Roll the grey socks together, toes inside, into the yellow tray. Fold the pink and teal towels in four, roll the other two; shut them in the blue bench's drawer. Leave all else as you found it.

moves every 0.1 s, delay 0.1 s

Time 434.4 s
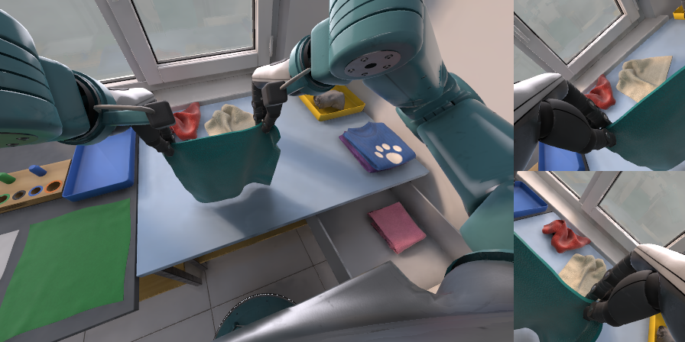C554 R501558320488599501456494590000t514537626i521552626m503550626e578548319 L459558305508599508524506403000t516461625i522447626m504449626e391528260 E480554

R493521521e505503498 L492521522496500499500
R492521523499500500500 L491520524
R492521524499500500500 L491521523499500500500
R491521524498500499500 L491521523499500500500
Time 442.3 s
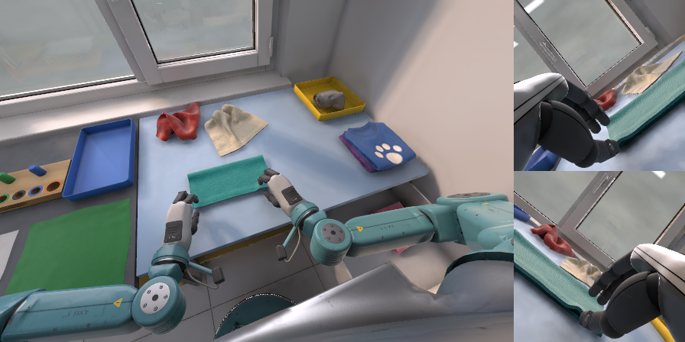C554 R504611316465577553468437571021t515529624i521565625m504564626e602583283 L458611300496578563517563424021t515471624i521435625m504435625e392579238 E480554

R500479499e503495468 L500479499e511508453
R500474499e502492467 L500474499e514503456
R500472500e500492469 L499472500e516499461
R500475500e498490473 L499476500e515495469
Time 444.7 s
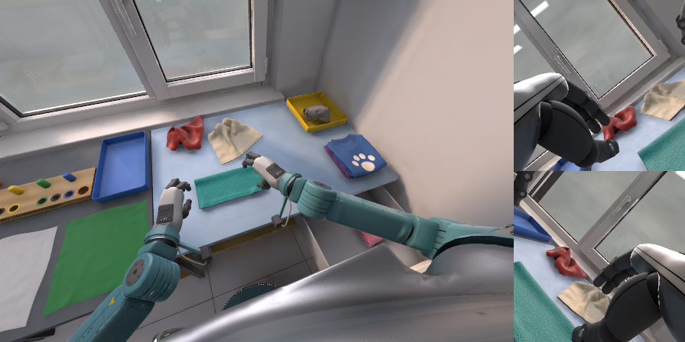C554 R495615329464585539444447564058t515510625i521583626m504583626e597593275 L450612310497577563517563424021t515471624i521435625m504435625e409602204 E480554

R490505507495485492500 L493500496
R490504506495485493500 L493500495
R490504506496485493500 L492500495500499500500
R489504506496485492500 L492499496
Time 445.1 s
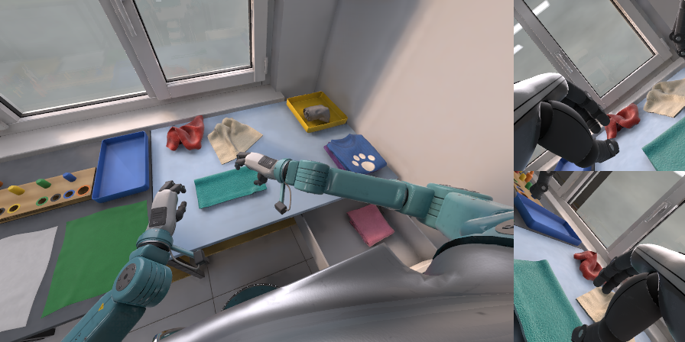C554 R492617331467590528428457554058t515510625i521583626m504584626e596584290 L447612308497577563517563424021t515471624i521435625m504435625e407600202 E480554

R489504506495485492500 L493499496
R489504506495485492500 L493499496
R489504506495485492500 L493500496
R489504506495485492500 L492500496
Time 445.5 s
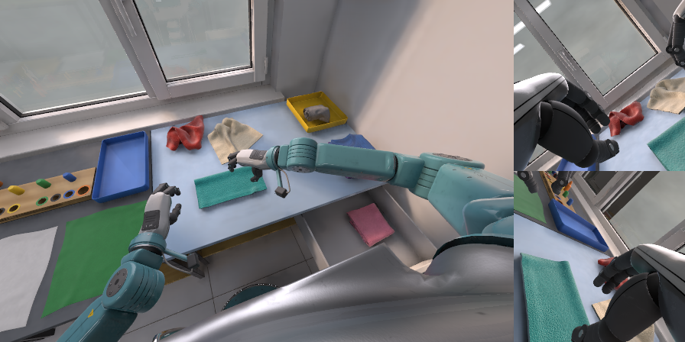C554 R487619334474596514412471536058t515510625i521583626m504584626e591575303 L444612306496577563518563424021t515471624i521435625m504435625e404599199 E480554

R489505506496485493500 L492500496
R488506505497484493500 L493499496e491494497
R487509504498484493500 L493499496
R486511503499484494500 L492500496
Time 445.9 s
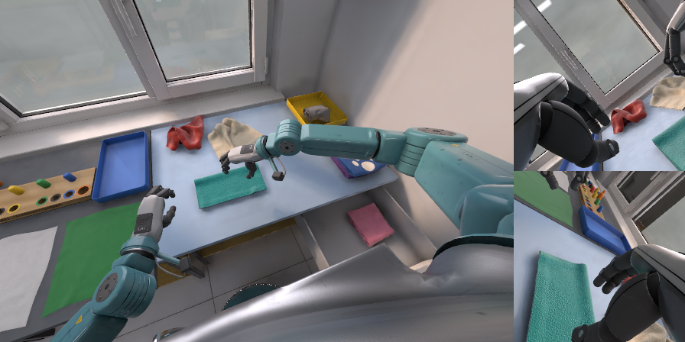C554 R482621336483598504403482517058t515510625i521583626m504584626e583568312 L440612304496577563518563424021t515471624i521435625m504435625e401597197 E480554

R485512502500484494500 L492500496
R485512502501483494500 L493499496
R485513503501483494500 L493500495
R485513503500484494500 L493500495
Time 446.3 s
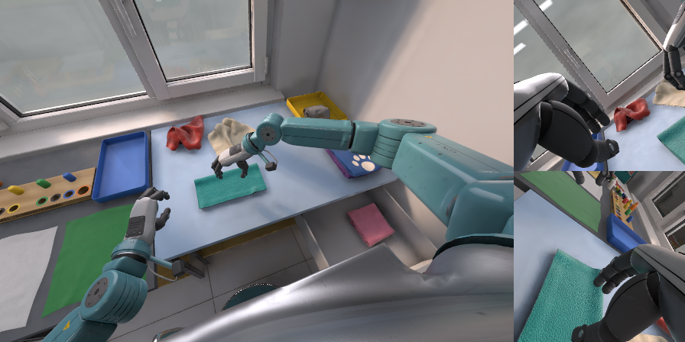C554 R477626337491600500401491493058t515510625i521583626m504584626e570567317 L437611302496577563518563424021t515471624i521435625m504435625e398594195 E480554

R486516502500485495500 L492499496
R488520502501486495500 L492499496
R492522501501491497500 L494500497
R497521500e486505497 L496500498
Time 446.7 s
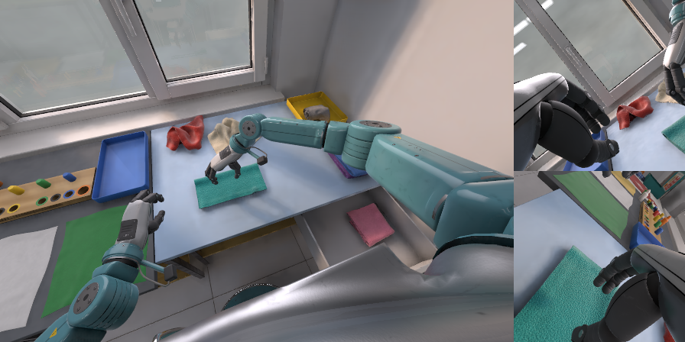C554 R472632338498600499404498473058t515510625i521583626m504584626e555569317 L434611301496577564518563424021t515471624i521435625m504435625e396591193 E480554

R500515500 L498500499
L499500499
hold
R500500500
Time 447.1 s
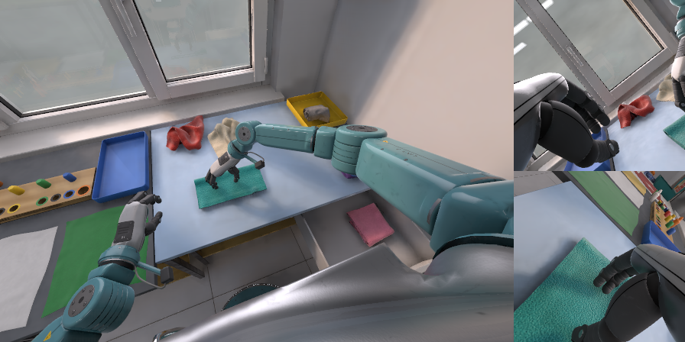C554 R470640338500600500405500468058t515510625i521583626m504584626e551571316 L433611300496577563518563424021t515471624i521435625m504435625e395591192 E480554

hold
R500501500
R500503500
R500506500
R500507500
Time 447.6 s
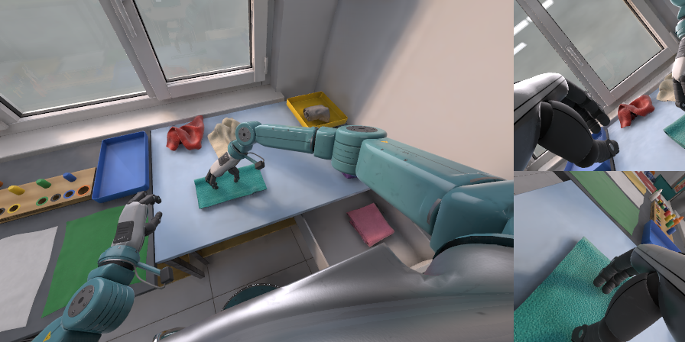C554 R470640338500600500405500468058t515510625i521583626m504584626e551571316 L433611300496577563518563424021t515471624i521435625m504435625e395591192 E480554

R500505500
R500503500
hold
Ri500501500
hold
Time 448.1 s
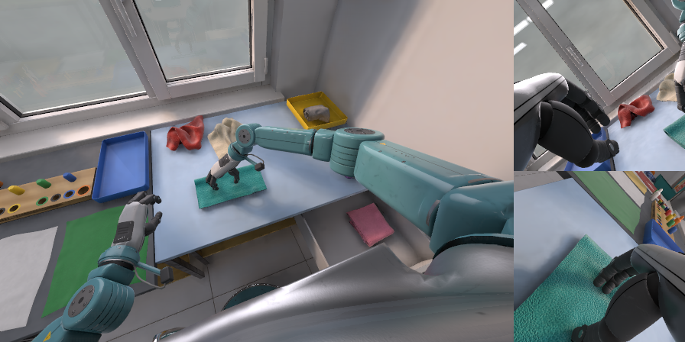C554 R470642338500600500405500468058t515510625i521583626m504583626e551572315 L433611300496577563518563424021t515471624i521435625m504435625e395591192 E480554

Rt500502500i500499500m500498500
Rt500505500i500495500m500495500
Rm500495500
Rt500505500i500495500m500495500
Rt500504500i500495500m500495500
Rt500504500i500495500m500495500
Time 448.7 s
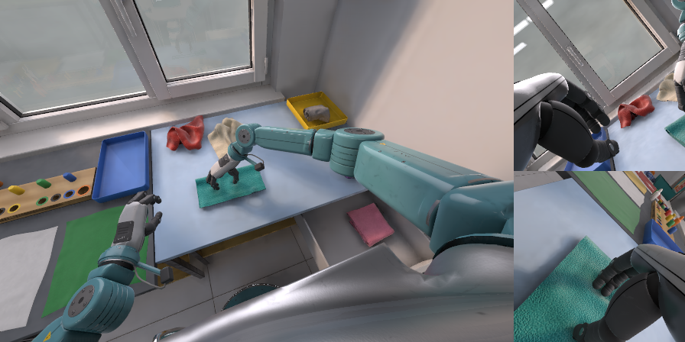C554 R470642338500600500405500468051t515513625i521579626m504579625e551572315 L433611300496577563518563424021t515471624i521435625m504435625e395591192 E480554

Rt500504500i500495500m500495500
Rt500505500i500494500m500495500
Ri500494500m500495500
Rt500505500i500494500m500495500
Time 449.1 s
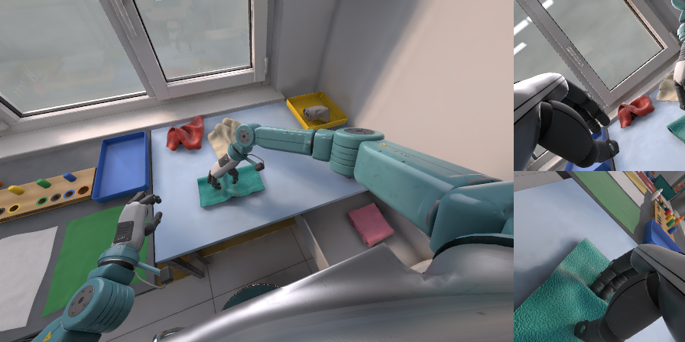C554 R470642338500600500405500468040t515517625i521572626m504572625e551572315 L433611300496577563518563424021t515471624i521435625m504435625e395591192 E480554

Rt500505500i500494500m500495500
Rt500506500i500494500m500495500
Rt500506500i500494500m500495500
Rt500506500i500493500m500495500
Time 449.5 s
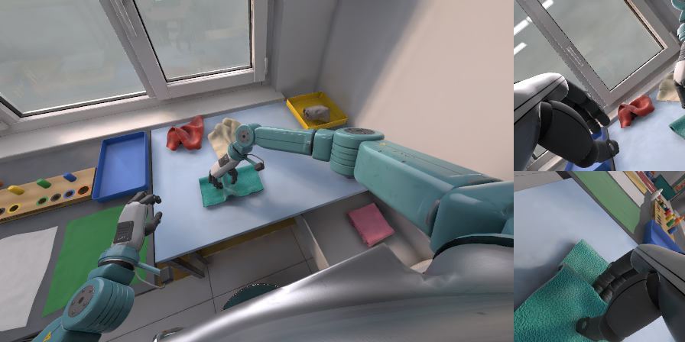C554 R470642338500600500405500468030t515521625i521566626m504566625e551572315 L433611300496577563518563424021t515471624i521435625m504435625e395591192 E480554

Rt500507500i500493500m500495500
Rt500508499i500492499m500495500
Rt500508499i500492499m500495500
Rt500507499i500493499m500495500
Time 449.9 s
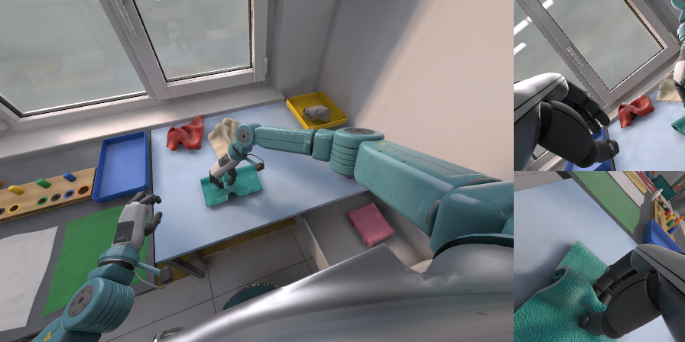C554 R470642338500600500405500468017t515527625i521558626m504561625e551572315 L433611300496577563518563424021t515471624i521435625m504435625e395591192 E480554

Rt500506500i500493500m500495500
Rt500506500i500493500m500495500
Rt500507499i500492498m500494499
Rt500503499i499496499m500494499
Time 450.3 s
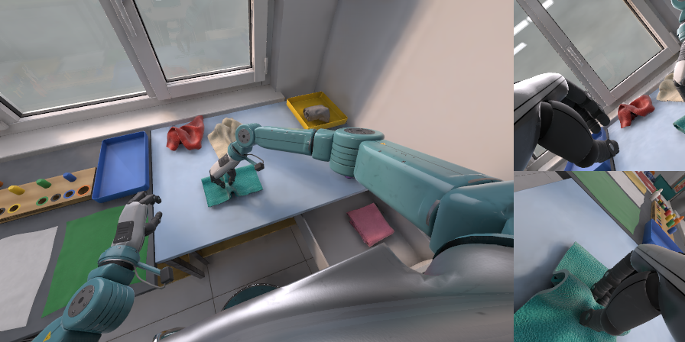C554 R470642338500600500405500468010t515530626i522553626m504556626e551572316 L433611300496577563518563424021t515471624i521435625m504435625e395591192 E480554

Ri499497499m500494499
Rm500494500
Rm500494499
Rt501510498i500496499m500499499
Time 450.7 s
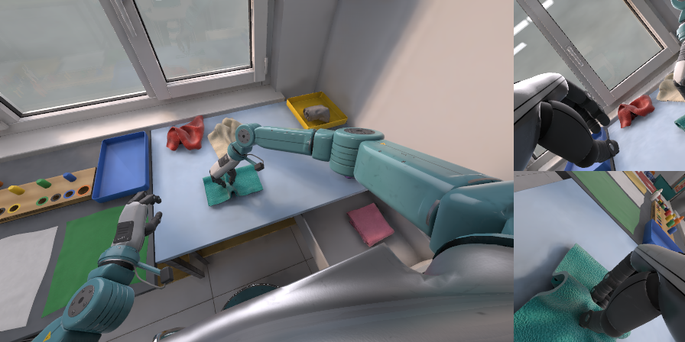C554 R470642338500600500405500468008t514527625i521550625m504551626e551572315 L433611300496577563518563424021t515471624i521435625m504435625e395591192 E480554

Rt502516497i499493498m500498498
Rt502521495i499490496m500496497
Ri499489496
Rt502520494
Ri499489496m501495498
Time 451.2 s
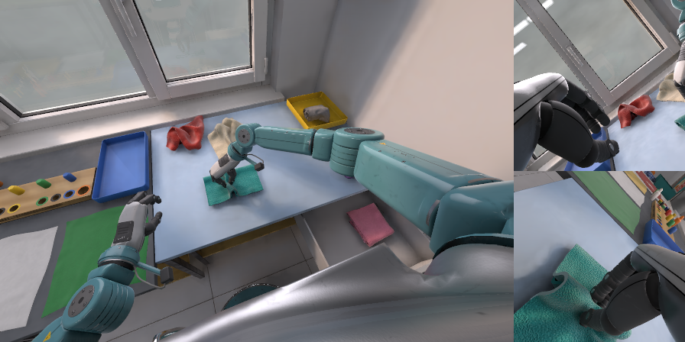C554 R470642338500600500405500468006t514529626i522549625m504551625e551572316 L433611300496577563518563424021t515471624i521435625m504435625e395591192 E480554

hold
hold
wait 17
R502499500
R502493500
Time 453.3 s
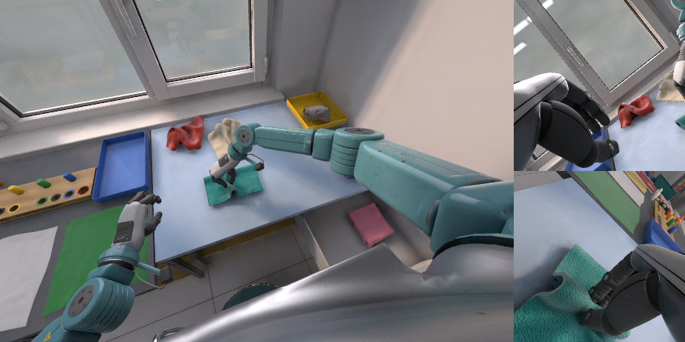C554 R470642338500600500405500468005t515529626i524547625m504551626e551572316 L433611300496577563518563424021t515471624i521435625m504435625e395591192 E480554

R501486500
R500479500
R500477500m500495497
R500477500
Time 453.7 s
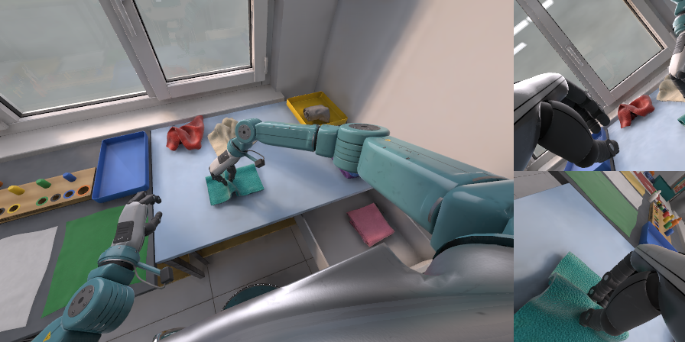C554 R470636338500600500405500468005t515529625i524547625m505551626e553570317 L433611300496577563518563424021t515471624i521435625m504435625e395591192 E480554

R500477500
R500477500
R500477500
R500478500
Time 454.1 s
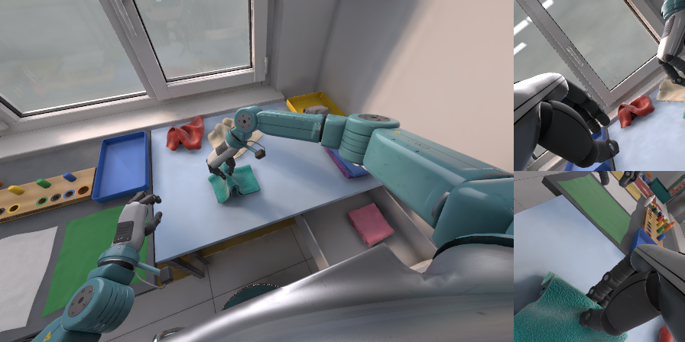C554 R470626338500600500405500468005t515529625i523547625m504550625e555566319 L433611300496577563518563424021t515471624i521435625m504435625e395591192 E480554

R500477501e503487506
R500477500e503486506
R500477500
R500478500
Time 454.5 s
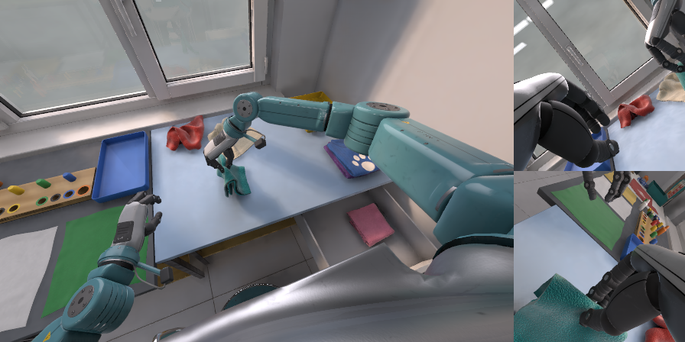C554 R470618338500600500405500468005t515529625i523547625m504550625e557560321 L433611300496577563518563424021t515471624i521435625m504435625e395591192 E480554

R500482500
R500487500
R500493500
hold
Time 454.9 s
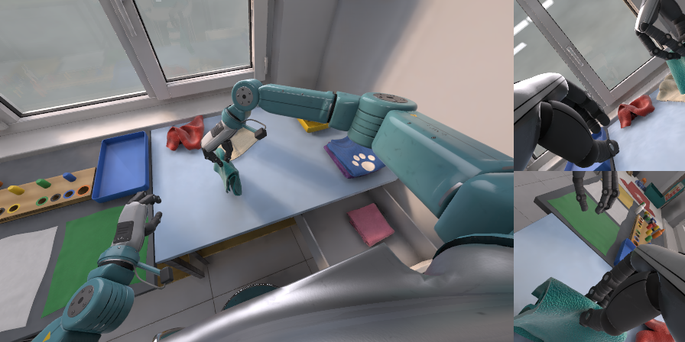C554 R470609338500600500405500468005t515529625i523547625m504550625e558557322 L433611300496577563518563424021t515471624i521435625m504435625e395590192 E480554

hold
hold
hold
hold
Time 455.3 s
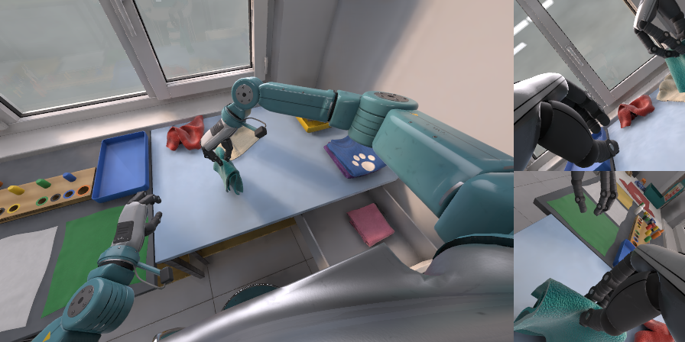C554 R470608338500600500405500468005t515529625i523547625m504550625e558557322 L433611300496577563518563424021t515471624i521435625m504435625e395590192 E480554

hold
hold
hold
hold
